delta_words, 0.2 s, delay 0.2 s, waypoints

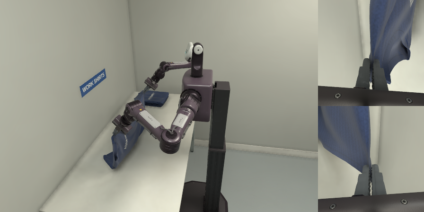R -156 773 1737, -66 75 5, -74 -67 4, 3. L -300 772 1128, -58 77 27, 69 64 -33, 4. Base. Camera 1909, -2 47 88, 100 4 0

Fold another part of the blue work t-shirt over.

R right 46 down 43 near 10 ccw 3 tipright 8 close 3 L right 46 down 43 near 11 tipnear 2 cw 1 tipright 4 close 4 B500500500
